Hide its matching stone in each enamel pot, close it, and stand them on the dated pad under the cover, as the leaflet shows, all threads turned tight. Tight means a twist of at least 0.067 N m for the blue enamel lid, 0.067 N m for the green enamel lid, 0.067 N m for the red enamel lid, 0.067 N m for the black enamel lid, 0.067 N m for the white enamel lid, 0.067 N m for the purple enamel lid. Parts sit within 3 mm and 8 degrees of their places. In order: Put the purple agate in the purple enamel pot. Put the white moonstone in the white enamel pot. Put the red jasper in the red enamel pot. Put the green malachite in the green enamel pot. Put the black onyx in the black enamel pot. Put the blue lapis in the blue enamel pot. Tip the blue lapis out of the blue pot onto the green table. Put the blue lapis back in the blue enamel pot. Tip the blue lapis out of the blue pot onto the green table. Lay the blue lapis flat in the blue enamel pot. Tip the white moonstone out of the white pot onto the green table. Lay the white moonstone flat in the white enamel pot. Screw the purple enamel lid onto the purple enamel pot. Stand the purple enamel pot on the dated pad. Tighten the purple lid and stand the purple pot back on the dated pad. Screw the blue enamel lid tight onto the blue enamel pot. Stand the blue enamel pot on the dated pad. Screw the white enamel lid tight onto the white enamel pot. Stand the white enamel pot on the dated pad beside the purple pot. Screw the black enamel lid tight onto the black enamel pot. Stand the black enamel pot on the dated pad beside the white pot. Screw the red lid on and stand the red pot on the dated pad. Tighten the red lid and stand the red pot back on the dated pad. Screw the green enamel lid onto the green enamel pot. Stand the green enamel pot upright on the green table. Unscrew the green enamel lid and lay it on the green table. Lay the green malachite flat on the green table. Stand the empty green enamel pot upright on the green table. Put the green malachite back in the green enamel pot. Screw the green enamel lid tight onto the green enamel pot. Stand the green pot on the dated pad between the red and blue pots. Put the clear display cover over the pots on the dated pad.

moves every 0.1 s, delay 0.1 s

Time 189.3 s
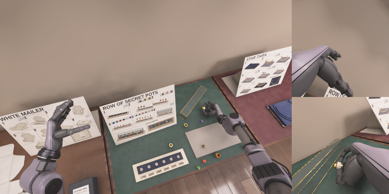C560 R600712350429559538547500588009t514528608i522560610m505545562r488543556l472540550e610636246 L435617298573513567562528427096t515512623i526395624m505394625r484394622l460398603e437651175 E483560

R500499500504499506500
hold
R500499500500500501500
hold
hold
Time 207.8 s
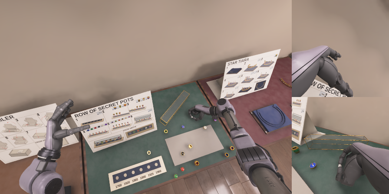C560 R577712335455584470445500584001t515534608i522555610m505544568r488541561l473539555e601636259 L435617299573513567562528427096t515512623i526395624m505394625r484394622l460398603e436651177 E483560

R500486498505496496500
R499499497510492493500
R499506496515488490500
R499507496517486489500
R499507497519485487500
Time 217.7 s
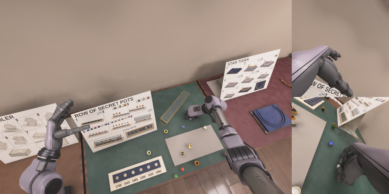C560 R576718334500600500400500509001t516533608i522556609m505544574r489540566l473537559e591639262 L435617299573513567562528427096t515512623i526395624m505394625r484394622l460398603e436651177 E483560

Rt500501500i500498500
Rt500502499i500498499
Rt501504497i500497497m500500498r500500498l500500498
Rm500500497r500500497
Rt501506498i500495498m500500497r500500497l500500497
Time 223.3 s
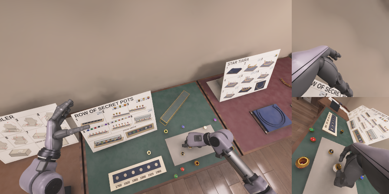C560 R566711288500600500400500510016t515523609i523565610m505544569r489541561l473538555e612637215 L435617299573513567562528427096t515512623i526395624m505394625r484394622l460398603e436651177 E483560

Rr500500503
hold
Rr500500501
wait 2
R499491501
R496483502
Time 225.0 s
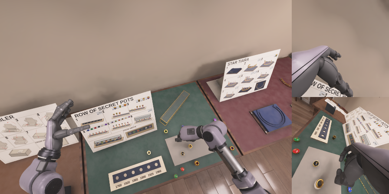C560 R554699293500600500400500510012t515528609i523565610m505543574r489540566l473537559e603643218 L435617299573513567562528427096t515512623i526395624m505394625r484394622l460398603e436651177 E483560

R500487500
R500483500
R500485500
R500490500
hold
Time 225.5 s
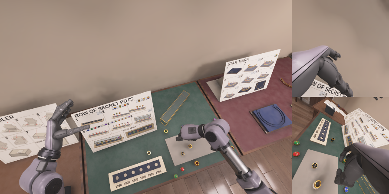C560 R554693293500600500400500510012t515528609i523565610m505543574r489540566l473537559e607641219 L435617299573513567562528427096t515512623i526395624m505394625r484394622l460398603e436651177 E483560

hold
hold
Rt500500501i500501502m500500501
Rt500494508i501509510m500501512
Rt499481515i502524516m500510532
Rt500467513i503533512m500538546
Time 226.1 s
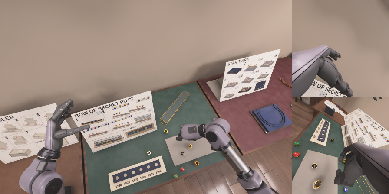C560 R554693293500600500400500510019t515524614i523572618m505543582r489540566l473537559e608640219 L435617299573513567562528427096t515512623i526395624m505394625r484394622l460398603e436651177 E483560

Rt500469506i502527503m500559536
Rt501480499i501512498m500543516
Rt500492498i501505498m500525501
Rm500511499
Rm500507500
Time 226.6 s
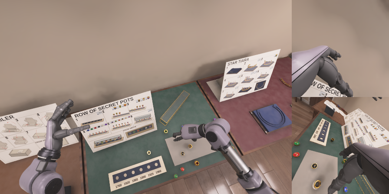C560 R554693293500600500400500510096t515489623i525601626m505601625r489540566l473537559e608640219 L435617299573513567562528427096t515512623i526395624m505394625r484394622l460398603e436651177 E483560

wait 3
Lr500502500
Lr502525500l502510504
Lr505555484l508539504
Lr504558458l512560482
Lr502536447l509549455
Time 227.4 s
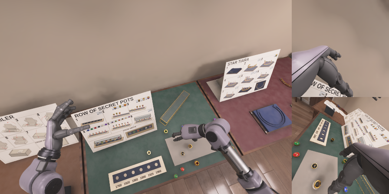C560 R554693293500600500400500510096t515488623i526601626m505606625r489540566l473537559e608640219 L435617299573513567562528427096t515512623i526395624m505394625r487424620l464414609e436651177 E483560

Lr500509466l504522458
Lr500501486l500501478
Lr500500496l500501494
Lr500501497l500500496
hold
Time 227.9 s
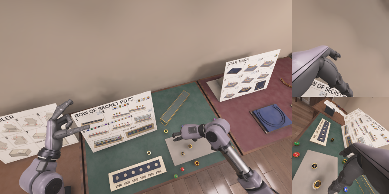C560 R554693293500600500400500510096t515488623i526602626m505606625r489540566l473537559e608640219 L435617299573513567562528427096t515512623i526395624m505394625r489460567l473463562e436651177 E483560

hold
hold
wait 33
R508502505500505500500t500508501i500499500m500497500 Lt500497501i500502501m500503500
R517504510500512500500t500511501i500496500m500494500 Lt500494501i499506501m500506500
R528506515500521500500t500513501i499493500m500491500 Lt500491501i499509501m500509500
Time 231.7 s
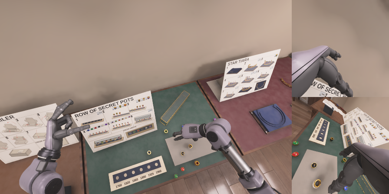C560 R557693295500600500402500517090t515495624i525597627m505603625r489540566l473537559e611638219 L435617299573513567562528427096t515509624i526398625m505397625r489460566l473462560e436651177 E483560

R533507518500527500500t500511500i500495498m500490500 Lt500490500i499510500m500510500
R536508520501532500500t500511500i500496498m500489500 Lt500490500i499509500m500511500
R535507520501535500500t500511500i500496499m500489500 Lt500490500i499509500m500511500
R534507520501537500500t500511500i499493500m500489500 Lt500490500i499510500m500511500
R533507519501537500500t500511500i499490500m500490500 Lt500489500i499511500m500510500
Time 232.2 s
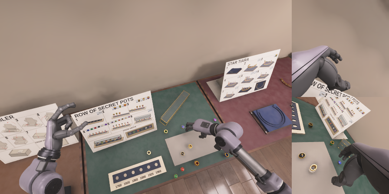C560 R573696304500600499422500562063t515511624i524590625m505588625r489540566l473537559e621630218 L435617299573513567562528427067t515495624i524412626m505412625r489460566l473462560e436651177 E483560

R532508519501538500500t500510500i499490500m500490500 Lt500495500i500501500m500502500
R531507518501538500500t500509500i499490500m500489500 Lt500485499i500505500m500506499r500499498l500500498
R531507518501538500500t500507500i499490500m500489500 Lt499500500i500503500m500503500r500499500l500500499
R531507518501538499500t500502500i499489500m500495500 Lt500499500i500501500m500501500r500500501
R532507519500538499500t500502500i500495500m500496500 Lt500504500i500501499m500500501l500500501
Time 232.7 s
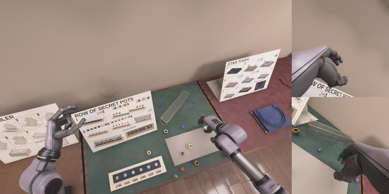C560 R590700314499600500476500597032t515525624i523573625m505571625r489540566l473537559e619631214 L435617299573513567562528427047t515483624i523421626m505421625r489459565l473462559e436651177 E483560

R532507519500538499500t500499500i500499500m500499500 Lt500501500i500501500
R533508520500537499500t500506499i500498499m500495499r500500499l500500499 Li500501500m500501500
R535509521500538499500t499500500i500498500m500499500r500500501l500500501
R535509521500536499500t500503500i500497500m500498500r500500499l500500501
R534509520501532499500t500498500i500500501m500501500r500500501
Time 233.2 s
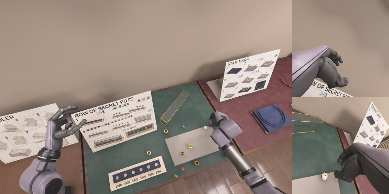C560 R607704324498600500541501591025t515527624i522568625m505567625r489540566l473537559e611638220 L435617299573513567562528427048t515485624i523422625m505422625r489460566l473462559e437651177 E483560

R528509516500524499500t500499500
R522508512500518499500m500501500
R512505508500510499500i500500499
hold
hold
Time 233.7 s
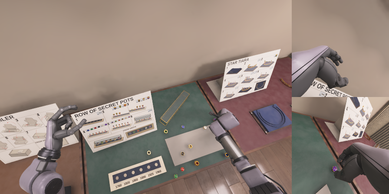C560 R618708330499600500568500574027t515526624i522568625m505568625r489540567l473538560e605642231 L435617299573513567562528427048t515485624i523422625m505422625r489460566l473462559e437651177 E483560

hold
hold
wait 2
R500505500500500499500
R500510501
R500513501
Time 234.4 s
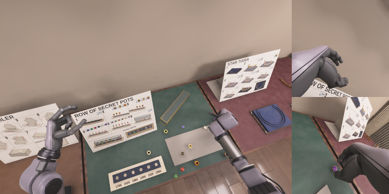C560 R618709330500600500568500573027t515526624i522568625m505568625r489540567l473538560e604642231 L435617299573513567562528427048t515485624i523422625m505422625r489460566l473462559e436651177 E483560

R501512500
R501509500
R500508500
R500506500
R500503500
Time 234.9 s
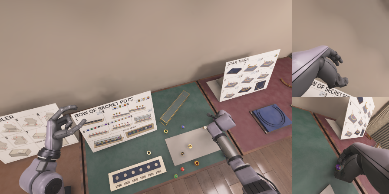C560 R618714330500600500568500574027t515526624i522568625m505568625r489540567l473538560e601644233 L435617299573513567562528427048t515485624i523422625m505422625r489460566l473462559e436651177 E483560

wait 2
Rt500501500m500499500
Rt500504500i500496500m500495500
Ri499493500
Rt500504500i500496500m500495500
Rt500503500i500496500m500495500
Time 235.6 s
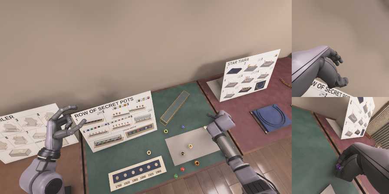C560 R618715330500600500568500573018t515530624i522563625m505563625r489540567l473538560e601644233 L435617299573513567562528427048t515485624i523422625m505422625r489460566l473462559e436651177 E483560

Rt500503500i500496500
Rt500501500
Rt501503499i500500499r500500499l500500499
Rt501508498i500498499m500498499r500500497l500500498
Rt501511497i500497499m500496498l500500497
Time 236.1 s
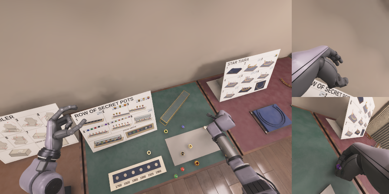C560 R618715330500600500568500573014t515531624i522562625m505559625r489540566l473538559e601644233 L435617299573513567562528427048t515485624i523422625m505422625r489460566l473462559e436651177 E483560

Ri500495499r500500497
Rt500505499r500500497l500500498
Rm500497499r500500497l500500498
Rr500500497l500500498
Rt501507498r500500497l500500498
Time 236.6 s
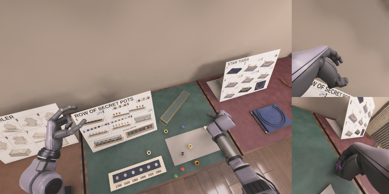C560 R618715330500600500568500573013t515532624i522562625m505558625r489540560l473538555e601644233 L435617299573513567562528427048t515485624i523422625m505422625r489460566l473462559e436651177 E483560

hold
R500495500m500498499r500501498l500501498
R501489500
R506482501
R514478502r500501499l500501499
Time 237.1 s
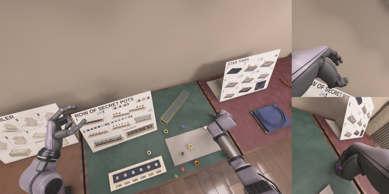C560 R618712330500600501568499573012t515533624i522562625m505558625r488541558l473538553e602643232 L435617299573513567562528427048t515485624i523422625m505422625r489460566l473462559e436651177 E483560

R527477504
R538478505
R543480506
R540484505
R533489504
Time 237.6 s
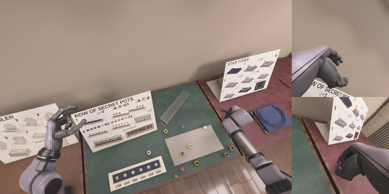C560 R635701333500600500568500574012t515533624i522562625m505559625r488542557l472539552e616634233 L435617299573513567562528427048t515485624i523422625m505422625r489460566l473462559e436651177 E483560

R524494503
R513498501
hold
hold
R500500500
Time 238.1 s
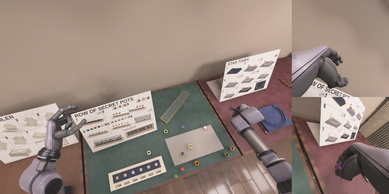C560 R643699333500600500568500574012t515533624i522562625m505559625r488542557l472539552e622628235 L435617299573513567562528427048t515485624i523422625m505422625r489460566l473462559e436651177 E483560

B499501500
B493504500
B483511500
B470519500
B459525500
B450530499
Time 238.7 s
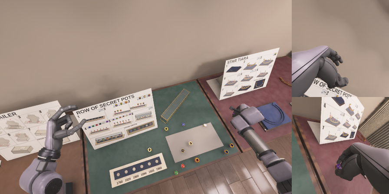C560 R646697332500600501568499573012t515533624i522562625m505559625r488542557l472539552e623627233 L438615299574513566561528426048t515485624i523422625m505422625r489460566l473462559e438650176 E483560

B446532499
B445533499
B448531500
B455528500
B465521500
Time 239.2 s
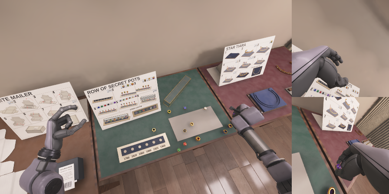C561 R643704326500600500567500574012t515533624i522562625m505559625r488542557l472539552e622633225 L436621290573513567563528427048t515485624i523422625m505422625r489460566l473462559e437656165 E483560

B477514500
B490506500
hold
hold
hold
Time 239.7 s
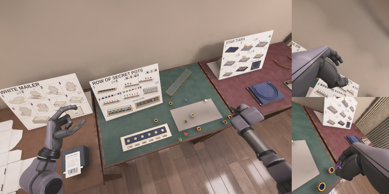C560 R646696337500600500567499574012t515533624i522562625m505559625r488542557l472539552e625626239 L439614302573513567562528427048t515485624i523422625m505422625r489460566l473462559e440649179 E483560

Rm500499500r500501499l500501499
hold
hold
R500506500
R499513499
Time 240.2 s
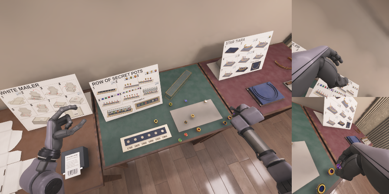C560 R646696337500600500567499574013t515533624i522562625m505559625r488543556l472540551e625626238 L439614301573513567562528427048t515485624i523422625m505422625r489460566l473462559e440649179 E483560

R498517499
R498515499
R499510499
hold
hold
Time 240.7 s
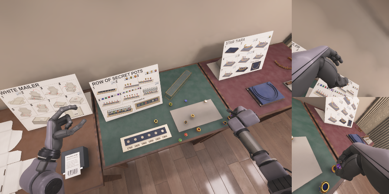C560 R646703336500600500567500574012t515533624i522562625m505559625r488543556l472540551e621630239 L439614301573513567562528427048t515485624i523422625m505422625r489460566l473462559e440649179 E483560

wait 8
R501500501
hold
hold
hold
R501503500
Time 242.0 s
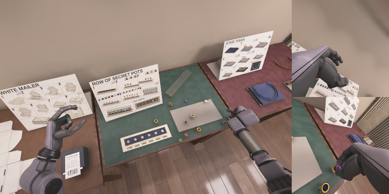C560 R646703336500600500567500574012t515533624i522562625m505559625r488543556l472540551e620630240 L439614301573513567562528427048t515485624i523422625m505422625r489460566l473462559e440649179 E483560

R501506500
R500507500
R500506500
R500504500t502506498i500495498m500498499
R500503500
